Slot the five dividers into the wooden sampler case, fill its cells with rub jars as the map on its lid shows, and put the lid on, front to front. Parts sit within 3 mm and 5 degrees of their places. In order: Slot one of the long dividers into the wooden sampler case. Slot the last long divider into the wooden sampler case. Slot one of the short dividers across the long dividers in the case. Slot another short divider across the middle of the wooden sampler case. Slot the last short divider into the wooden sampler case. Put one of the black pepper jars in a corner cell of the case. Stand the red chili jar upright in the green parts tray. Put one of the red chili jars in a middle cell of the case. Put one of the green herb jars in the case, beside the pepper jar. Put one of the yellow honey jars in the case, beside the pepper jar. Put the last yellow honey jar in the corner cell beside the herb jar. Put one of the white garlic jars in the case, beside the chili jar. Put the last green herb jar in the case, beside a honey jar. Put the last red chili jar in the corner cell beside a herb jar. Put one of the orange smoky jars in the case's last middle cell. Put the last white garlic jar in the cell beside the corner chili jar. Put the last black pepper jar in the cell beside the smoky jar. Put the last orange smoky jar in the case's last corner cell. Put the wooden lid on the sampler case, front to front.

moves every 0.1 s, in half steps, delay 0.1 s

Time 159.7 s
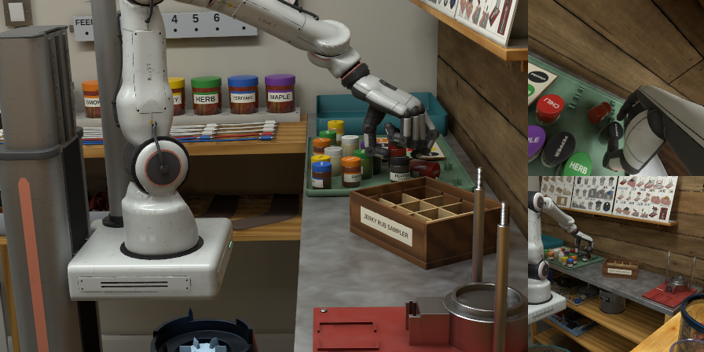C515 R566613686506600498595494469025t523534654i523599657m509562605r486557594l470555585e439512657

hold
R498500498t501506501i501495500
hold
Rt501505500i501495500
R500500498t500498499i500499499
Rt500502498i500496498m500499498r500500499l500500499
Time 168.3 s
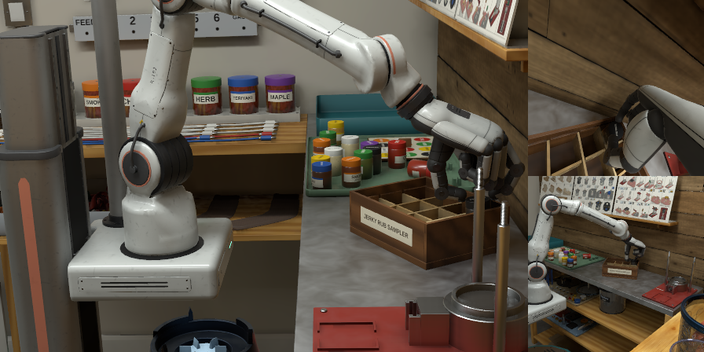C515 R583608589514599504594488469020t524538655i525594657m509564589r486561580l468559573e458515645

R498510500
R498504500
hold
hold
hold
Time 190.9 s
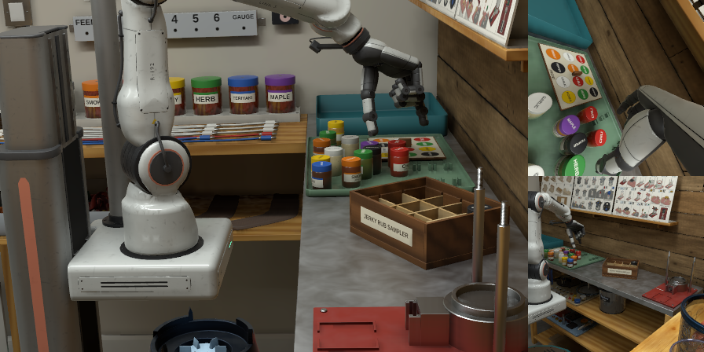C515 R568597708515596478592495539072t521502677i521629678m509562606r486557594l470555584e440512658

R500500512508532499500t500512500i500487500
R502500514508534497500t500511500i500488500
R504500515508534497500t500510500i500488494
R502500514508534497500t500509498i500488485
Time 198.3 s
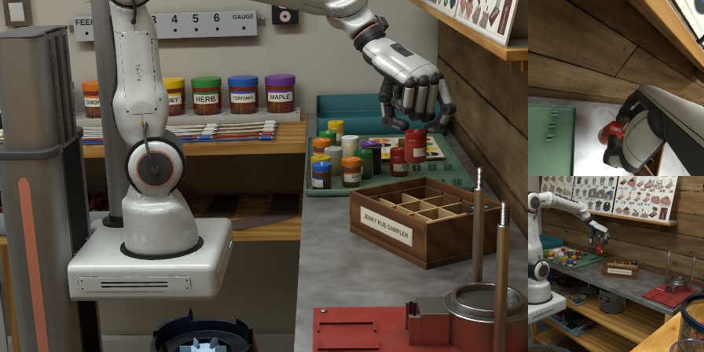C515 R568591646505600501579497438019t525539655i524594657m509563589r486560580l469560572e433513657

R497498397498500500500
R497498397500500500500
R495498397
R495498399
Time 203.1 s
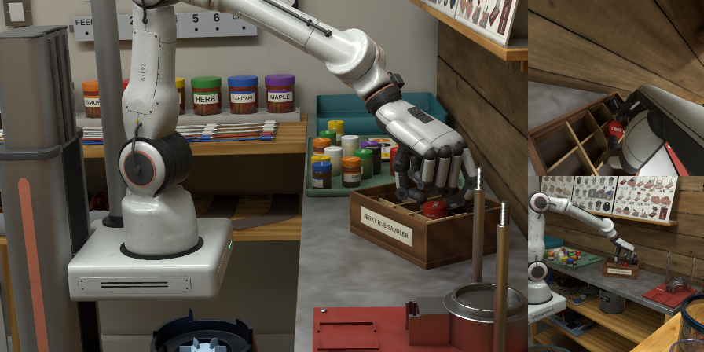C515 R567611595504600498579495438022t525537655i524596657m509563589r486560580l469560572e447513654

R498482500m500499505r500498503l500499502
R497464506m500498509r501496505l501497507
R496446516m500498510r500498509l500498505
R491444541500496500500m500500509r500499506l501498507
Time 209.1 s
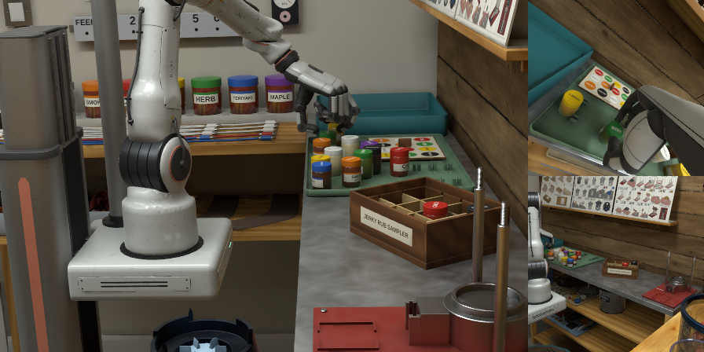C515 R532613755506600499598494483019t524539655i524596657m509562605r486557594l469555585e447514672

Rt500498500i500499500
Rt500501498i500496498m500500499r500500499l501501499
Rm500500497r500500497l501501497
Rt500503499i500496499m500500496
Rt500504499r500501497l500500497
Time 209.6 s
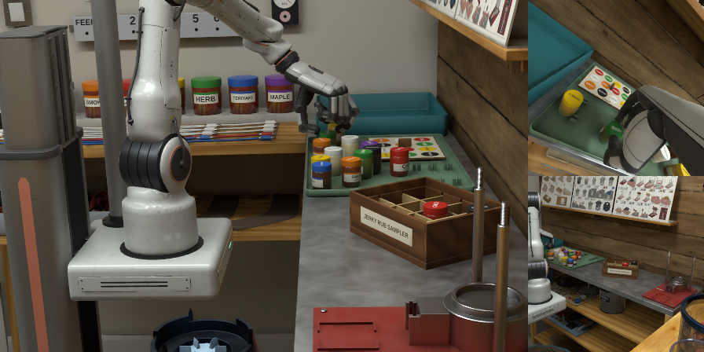C515 R532613755506600499598494483019t524538654i524594656m509562603r486557591l470556582e447514672

Rt501505499i501495499m500500497r500501498
R500498498t501506498i501494498r500501498l500500498
R500496498m500500498r500500498
R500492498t500507498i501493498m500500498
R498484498
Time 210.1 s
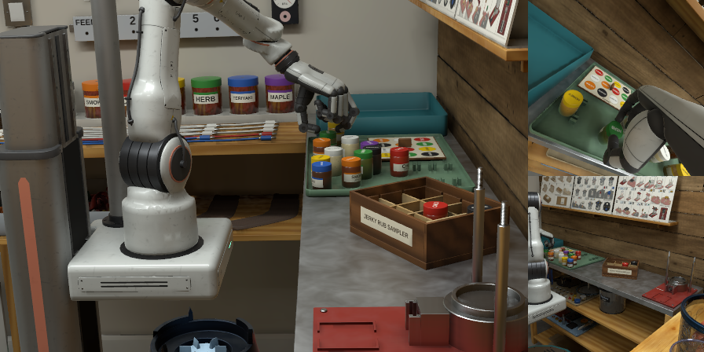C515 R532612755506600499598494483019t524538654i524594657m509562599r486558588l470556580e447514672

R498472498t500509498i501492497m500500498r499501498l501501499
R498452500500498500500t501510497i502491496l500501498
R500432498
R504420486t501511496i502489496m500500499r500500499
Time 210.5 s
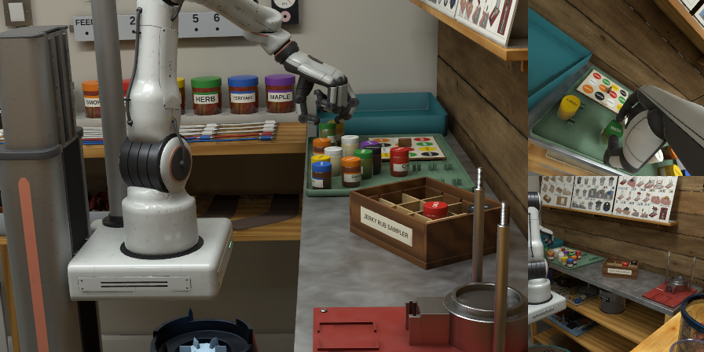C515 R532603755506600499598494483019t524538655i525594657m509562597r486558587l469557578e445513669

R506424470
R511446441t500512496i501488495m500500498r500501498l501500499
R519472414
R523490398502500500500t501513495i502487494
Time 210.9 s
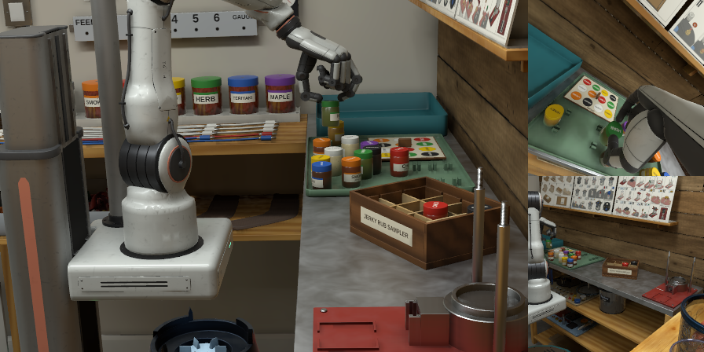C515 R535591743506600499598494483019t524538655i524594657m509562596r486559585l469557577e440512659

R523496396
R521498396500500500500t501515495i502486494m500501499r500500499l500501499
R521498396
R521498396t501516494i503485493m500501498r500501498l500501498
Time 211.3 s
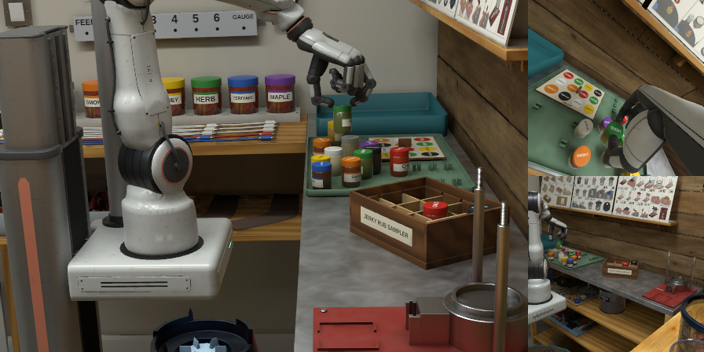C515 R540591721505600501599495484019t524538655i524594657m509563595r486559584l469558576e430513649

R523498394500500500500
R523498396
R521498396t502517493i503483492m500500499r500500499
R521500396
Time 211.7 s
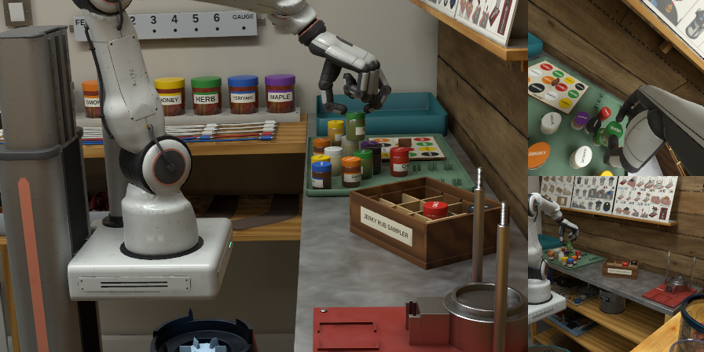C515 R545591698505600502599496485019t524538655i525594657m509563593r486560583l469558575e419515646

R523500396t502519492i503482492m500500499r500501499l501500499
R523498398500500500500
R523498396
R523498396t501520492i503481491m500500498r499500498l500501499
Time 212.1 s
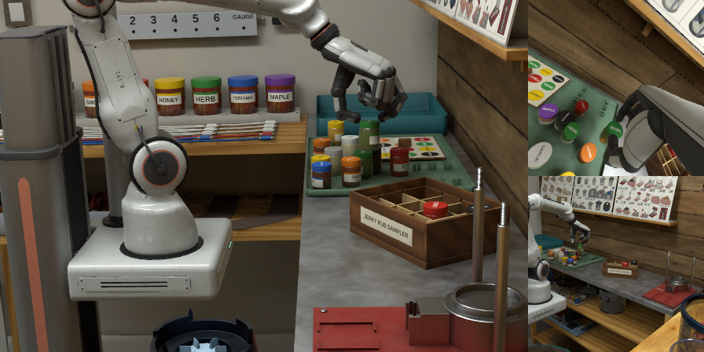C515 R550591679504600503599496485019t525538655i525594657m509563592r486560582l469558574e414516650

R523498396t501521491i503480490
R523498396498500498500
R523500394t501522491i504479490m500501499r500501499l500500499
R523500396500500500500
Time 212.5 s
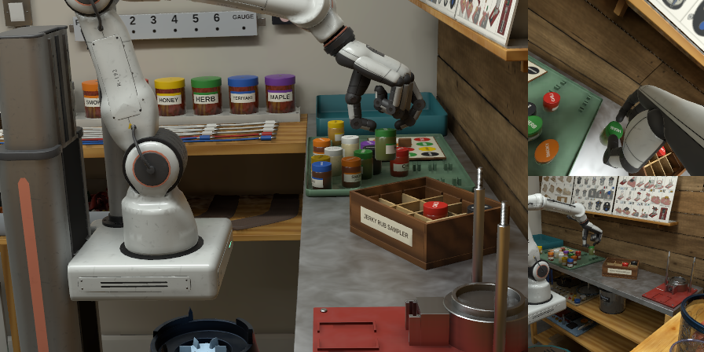C515 R556591653505600503599496485019t525538655i524594657m509563590r485560580l469559573e417515659

R523498396
R523498396
R523500398
R523500396
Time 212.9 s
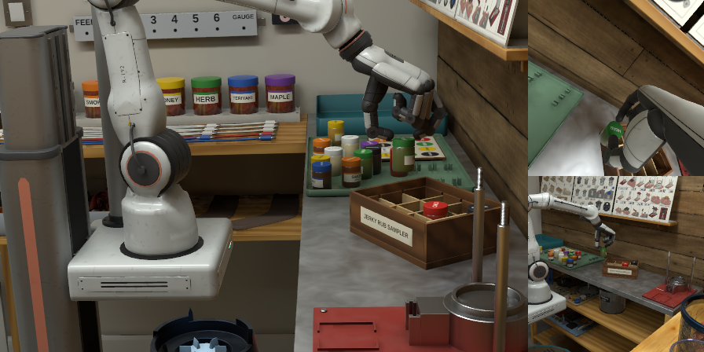C515 R561591631504600504599496486019t524538656i525594657m509564590r486561580l468559573e428513661

R523498396500500500500
R523498396
R523500396
R523500400
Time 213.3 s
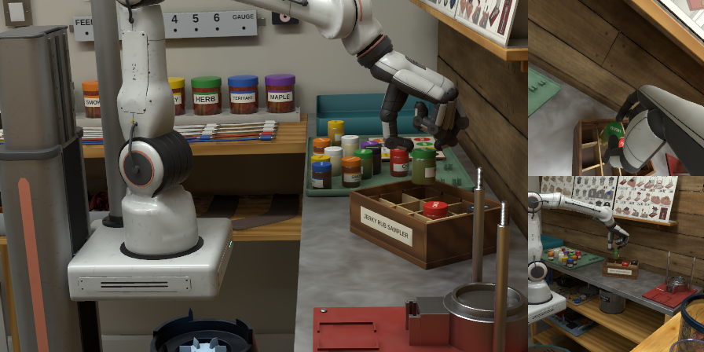C515 R566591608504600505599497486019t524538656i525594657m509564590r486561580l468559573e442512656

R522498404500500498500
R519498416
R515498427
R511500441
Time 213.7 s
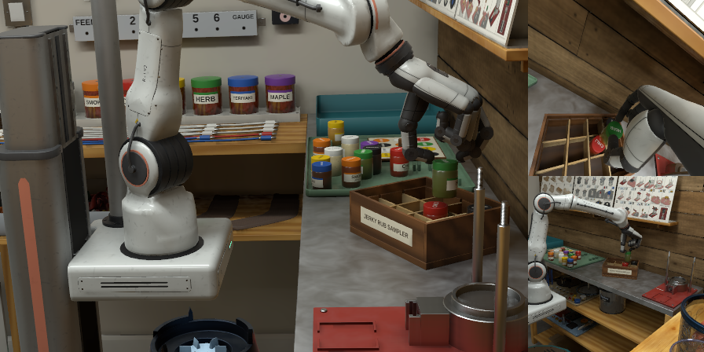C515 R571591589504600505599497486019t524538656i525594657m509564590r486561580l468559573e453514647

R510502455
R505502472
R502504488
hold
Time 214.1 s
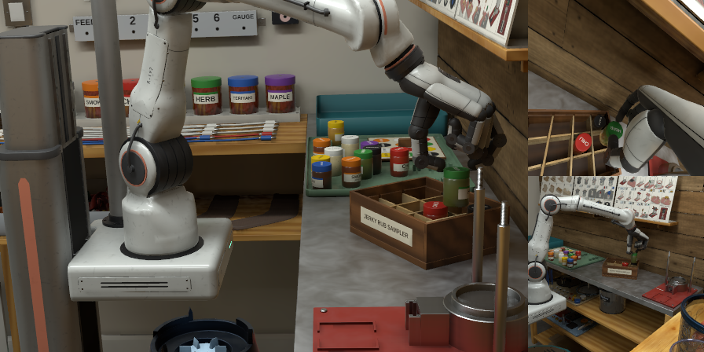C515 R573592582504600505599497486019t524538656i525594657m509564590r486561580l468559573e457515643

hold
hold
hold
hold
hold
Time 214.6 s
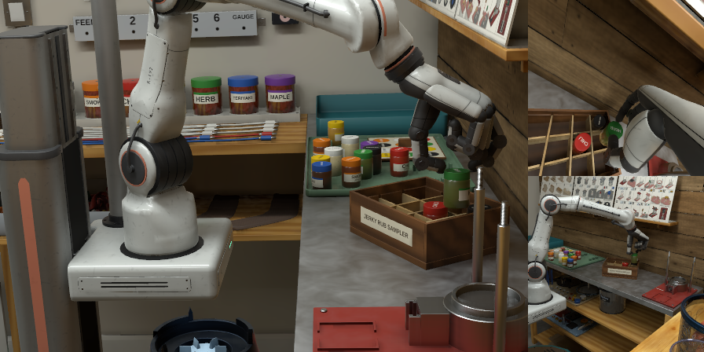C515 R573592582504600505599496486019t524538656i525594657m509564590r486561580l468559573e456515643

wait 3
R498498502
hold
Rt503522490m500500499r500500499
R498498502
hold
hold
R498502500504500501500
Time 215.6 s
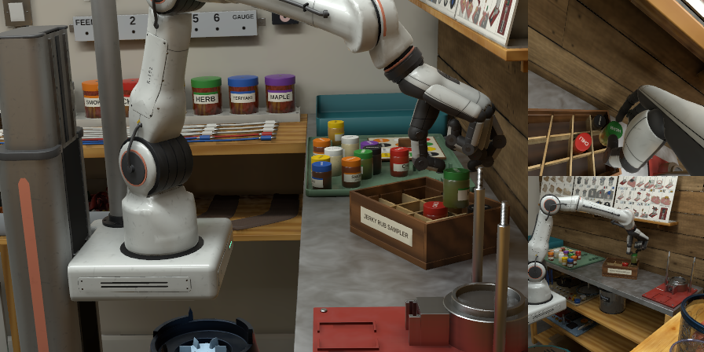C515 R572592582504600505599496486019t525538656i525594657m509564589r486561580l468559572e456515643

R498508500506500499500
R498516500510500497500
R498520500510500497500
R498532500508500497500
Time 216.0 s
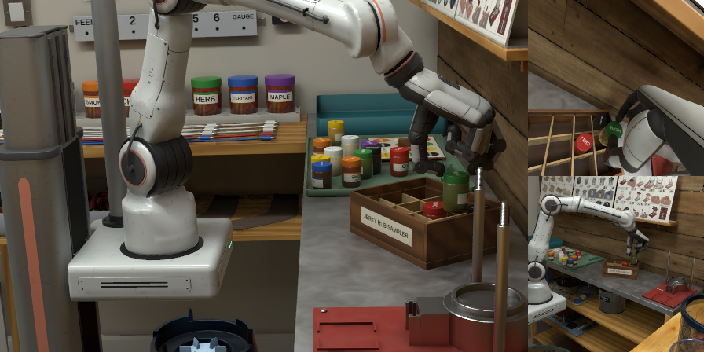C515 R572595582505599510599496486019t525538656i525594657m509564589r486561579l468559572e458516641

R498542502
R498548502
R498544500
R498536500
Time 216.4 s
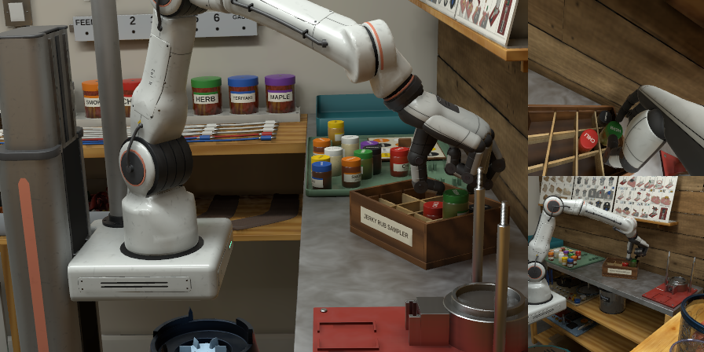C515 R572605583506599513599496486019t525538656i525594657m509564589r486561579l468559572e459517639

R498528502
R498518502
R500510502
hold
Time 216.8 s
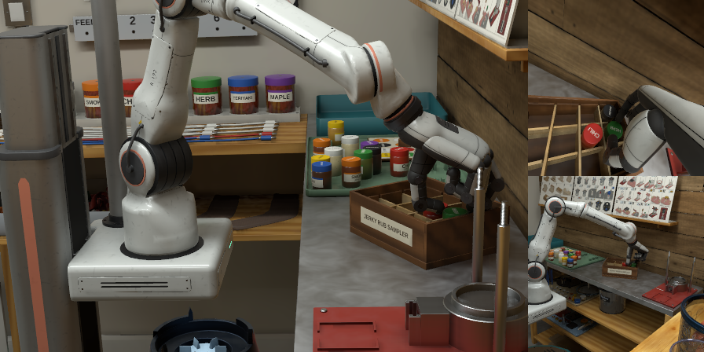C515 R572610582506599513599496486019t525538656i525594657m509564589r486561579l468559572e460517638

hold
R498502500
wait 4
Rt500512496i501489496
Rt500500501i500499500
R498500502t500499500i500501500
Rt500498500i500502500
hold
hold
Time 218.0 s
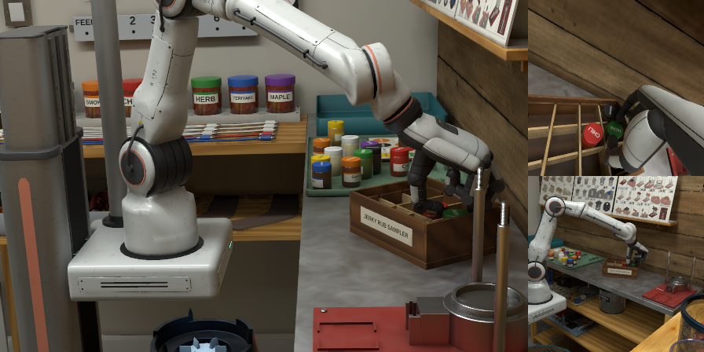C515 R572611583506599513599496486021t525537656i525594657m509564589r486561579l468559572e460517639

R500494500i500502500
R500482500
R497464508m500499503r500499502l500499502
R496444520500502500500t499501500m500498509r500500505l501497504
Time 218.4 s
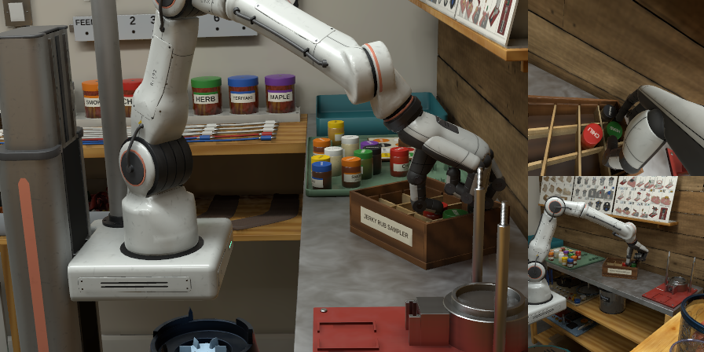C515 R572608583506599513599496486023t525536656i525596657m509564589r486561580l468559572e459517639

R492444545t499501499m500497511r500498505l501497508
R486464579498504502500m500498510r500497509l501499505
R483484601498506502500i500499499m500500507r500498507l501500503
R483494607498506500500i499499500m500501505r500499507l501500502
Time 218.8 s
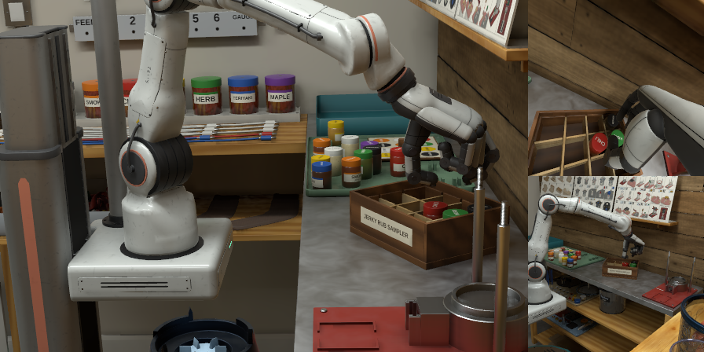C515 R571600592506599512599496484021t524537655i525597657m509561600r486558586l469556579e453514646

R483498607498504502500r500500503l501500502
R482500609500504502500r500500503l500500502
R483498607500504502500m500500501l500500502
R481498606498506500500l500500502
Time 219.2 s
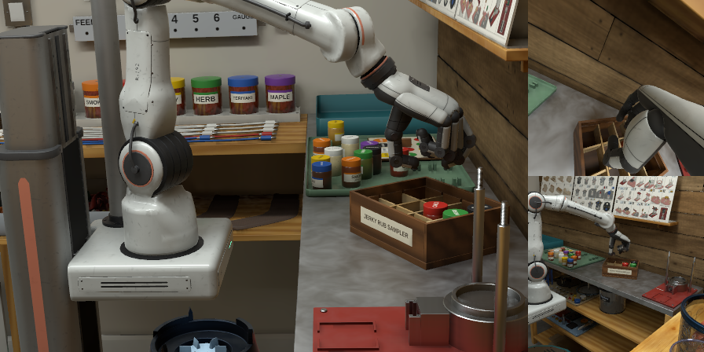C515 R567599619507599510598496479021t524537655i524596657m509562605r486557593l469556582e437512658

R482498609498506500500l501500502
R482500609500504502500
R483500607500504502500l501499501
R483500607500506502500
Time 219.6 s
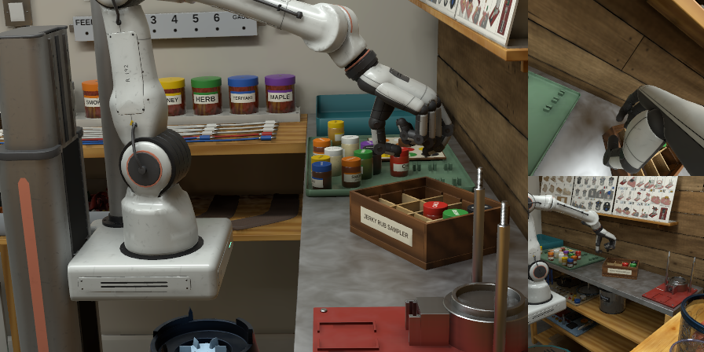C515 R563599643507600507597495475020t524537655i524596657m509562605r486558594l470556584e425513660

R483498607500506502500
R485498605502506500500
R485500607502506500500
R483500607500504502500
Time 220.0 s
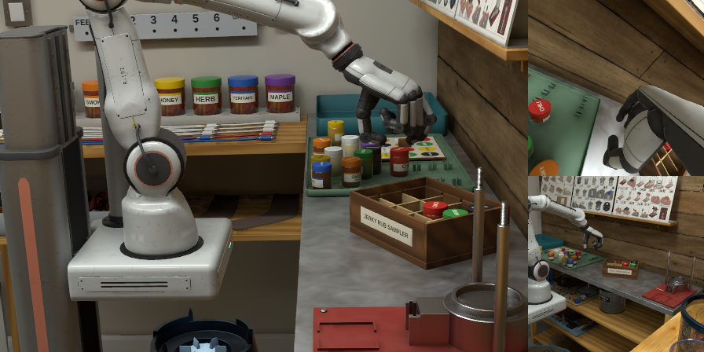C515 R559598666508600506595494470020t524537655i524596657m509562605r486557594l470555584e421514655

R483500607500504502500
R485500607502506502500
R484502609502506502500
R485502607499504504500
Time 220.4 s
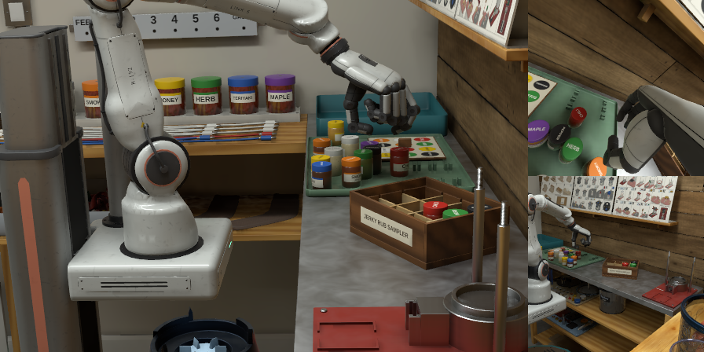C515 R555598690508600504594494466020t524537655i524596657m509562605r486557594l470555584e427513651

R485500607499504504500
R485500607500506502500
R483500607502506502500
R483502607501504504500
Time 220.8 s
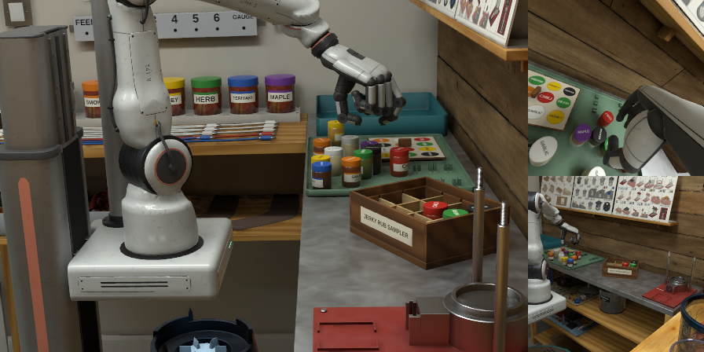C515 R551598713508600501592493461021t524537655i524596657m509562605r486557594l470555584e438512657

R485502607499504504500
R485500607500504502500
R485500607500506502500
R485500605499506504500
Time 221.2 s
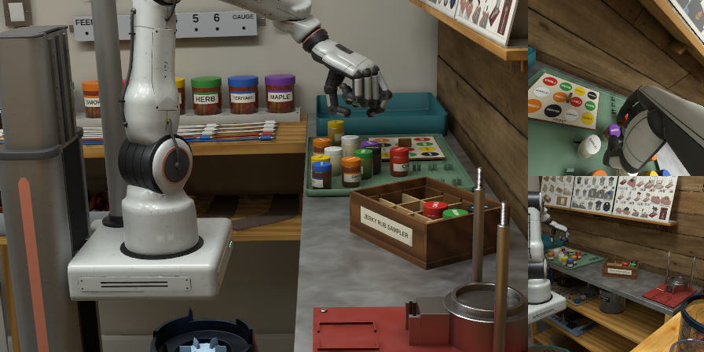C515 R548598737507600500590493458021t524537655i524596657m509562605r486557594l470555584e449514670

R485502605499504504500
R483500605502504502500
R485500605502504500500
R485500605500506502500
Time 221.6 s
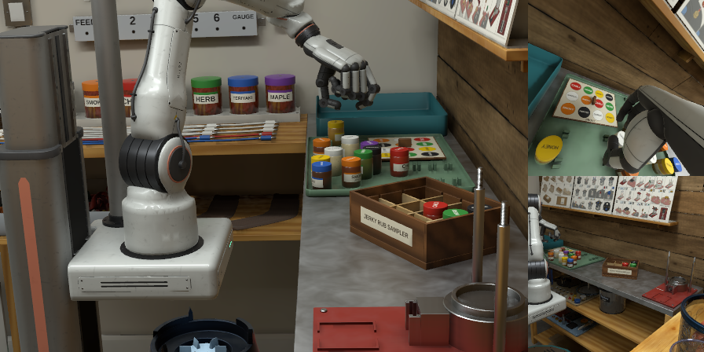C515 R544598761506600498589494454021t524537655i524596657m509562605r486557594l470555584e456519687

R486504599500506502500
R487506587500504502500
R490514565
R493524539
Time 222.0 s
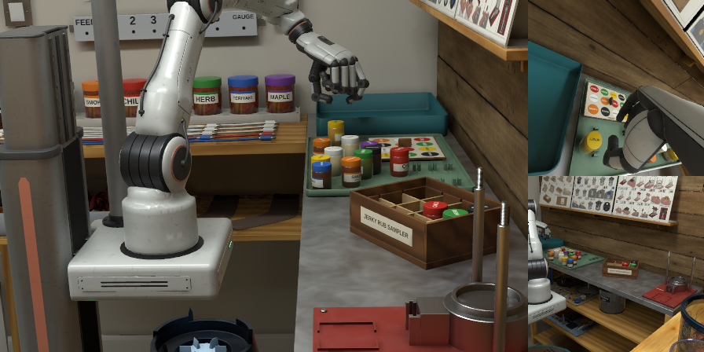C515 R540600782506600496587493450021t524537655i524596657m509562605r486557594l470555584e461528703

R498526518502500500500
R501520506
R500512500
hold
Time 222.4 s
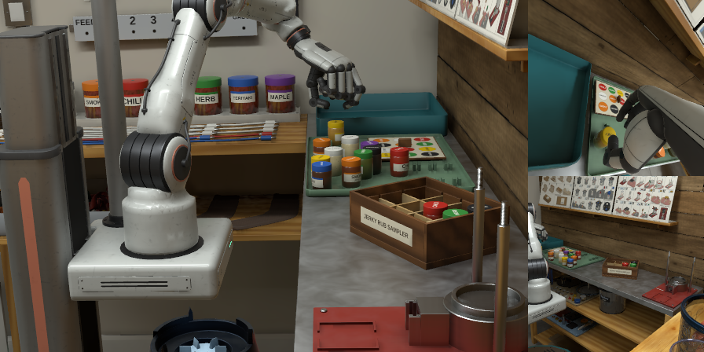C515 R540604786505600496587493450021t524537655i524596657m509562605r486557594l470555584e462530706

hold
hold
hold
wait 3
R501498494
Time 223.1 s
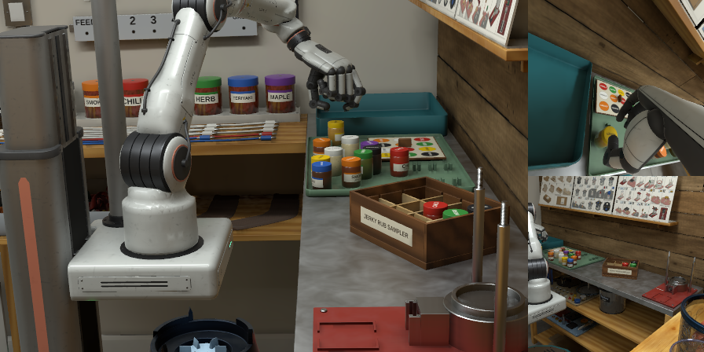C515 R540605786505600497587494450021t524537655i524596657m509562605r486557594l470555584e462530706

hold
hold
hold
R499508496t500497500i500503499
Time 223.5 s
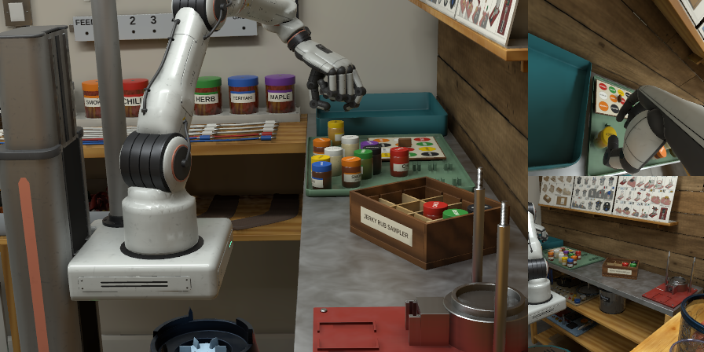C515 R540605785505600497587494450021t524537655i524596657m509562605r486557594l470555584e462530706

R497518496
R497526494
R499528496i500501500
R499524496
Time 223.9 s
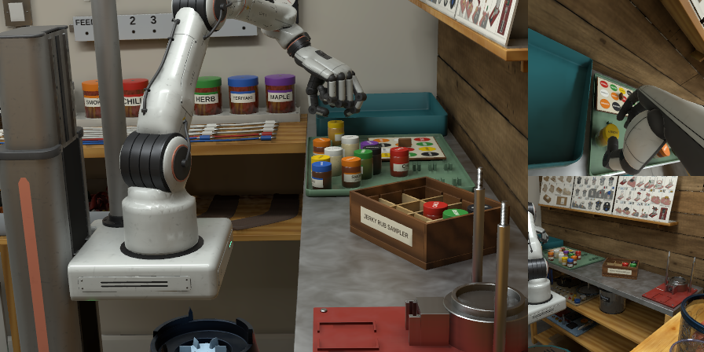C515 R540610785505600497587494450025t524534655i524599656m509562605r486557594l470555584e462530706

R500516498
hold
hold
R498498498
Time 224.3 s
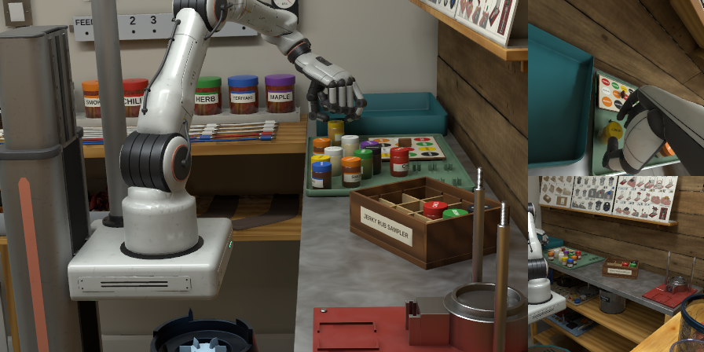C515 R540613785505600497587494450025t524534655i524599656m509562605r486557594l470555584e462530706

hold
Rt500504500i500498500
R498500498t500507500i500496500
Rt500506500i500496500
R500500498t500499500i501496500
Ri500499500
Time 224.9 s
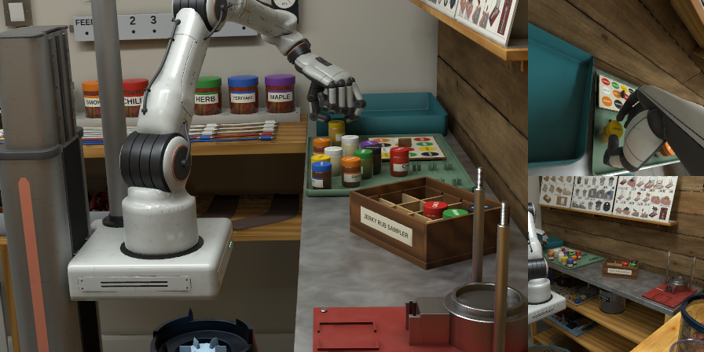C515 R540613785505600497587494450018t524539655i524596656m509562605r486557594l470555584e462530706

Rt500503498i501495498m500500498r500500498l500501499
Rt500502499i500498499m500500497r500500497l500501498
Rt500504499i500497499m500500496r500500496l500501497
Rt500504499i500496499
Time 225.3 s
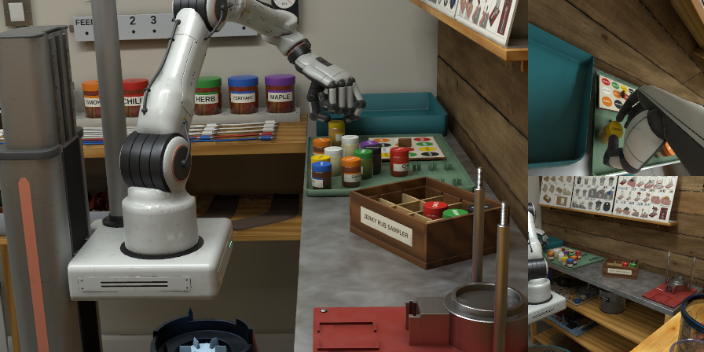C515 R540613785505600497587494450019t524538654i524594656m509562603r486557592l469556583e462530706

R498498498t501505499i501495499m500500497r500500498l501500498
R498496498r500501498
Rt500506498i501494498m500500498l501500499
R498492498t500507498i501493498r500501498l500500499
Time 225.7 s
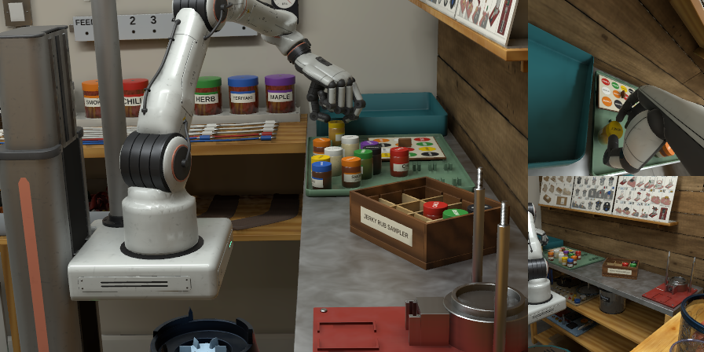C515 R540613785505600497587494450019t524538654i524594656m509562599r486558589l470556580e462530706

R498484498
R500472498t500509498i501492497m500500498r499500498l500500498
R500452498i501491496
R500430498t501510497i502490496
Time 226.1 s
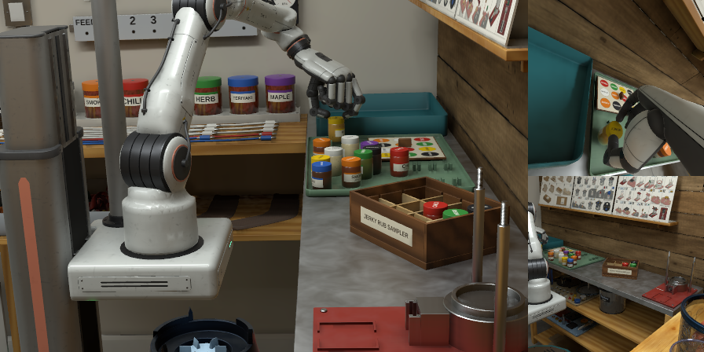C515 R540607785505600497587494450019t524538655i524594657m509562598r486558587l469556578e462530705

R502420486t501511496m500500499r500501499l501501499
R504424470
R511444441t501512495i502488495m500501498r500501498
R515470413
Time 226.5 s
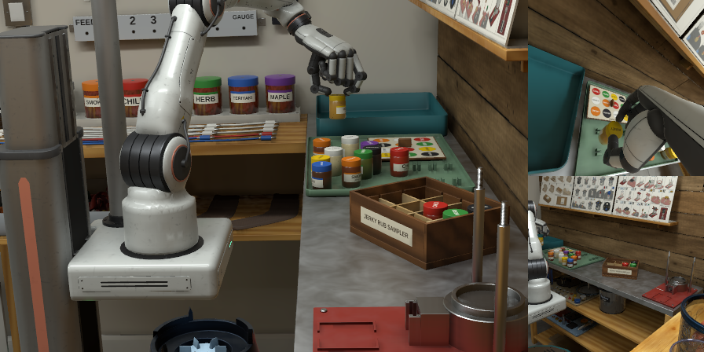C515 R541592778506600497587494450019t524538655i525594657m509562596r486559586l470557578e460525699

R519490398t501514495i502487495l500500499
R519494396
R519498396500500498500t501515495i502486494m500500499r500501499l500500499
R517498395
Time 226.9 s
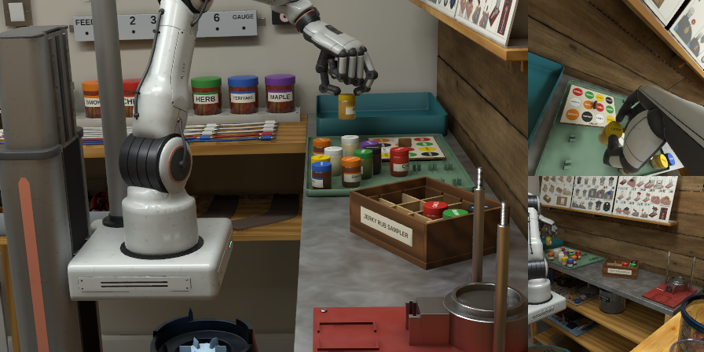C515 R546591756506600498587494451019t524538655i525594657m509563595r486559584l469558577e455517682

R517498393t501516494i502485493m500500498r500501498l501500499
R519496396
R519498398t501517493i503484492l501501499
R519498396500500500500
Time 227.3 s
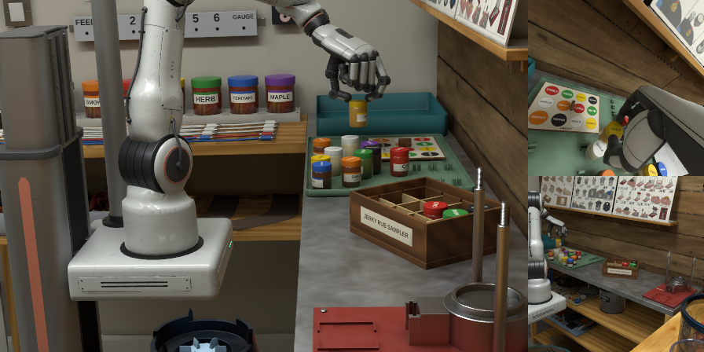C515 R550591734506600498587494451019t524539655i524594657m509563593r486560583l470558575e448513668

R519498394500500498500t501518493i503482492m500500499r500500499l500501499
R519496396
R517498395t501519492i503481491m500501498r500501498l500500499
R519498396
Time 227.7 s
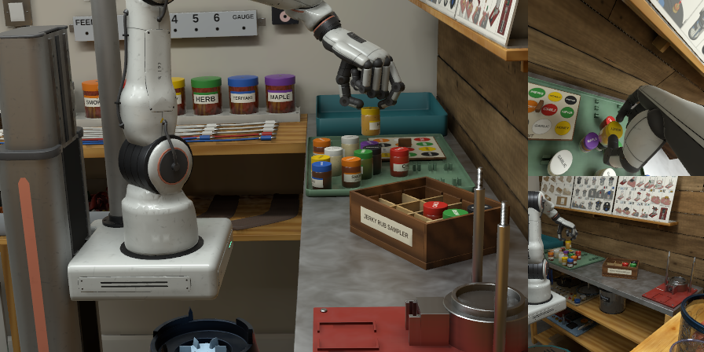C515 R554591714506600499587494451019t524538656i524594657m509563592r486560582l469559575e442512660

R519498394t502521491l500500499
R519496396500500498500i504480490m500500499r499500499
R519496396
R519498396t501522491i504479490m500500498r499501499l501501499
